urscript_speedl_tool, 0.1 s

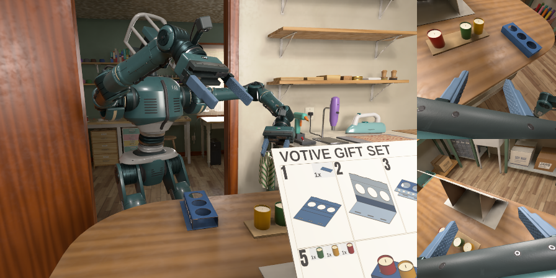R 43 14 507, 58 64 -50, -65 0 -76, 110. L 235 223 897, -39 62 -68, -86 3 52, 64. Base. Camera 362, 0 18 98, 100 1 0

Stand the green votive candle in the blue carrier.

speedl(in_tool([0.000, 0.000, 0.000, 0.00, 0.00, 0.00]), a=5) # right
rq_move(0) # right
speedl(in_tool([0.092, -0.117, 0.079, 0.35, -0.38, -0.44]), a=5) # left
rq_move(107) # left
set_base([0.000, 0.000, 0.00])
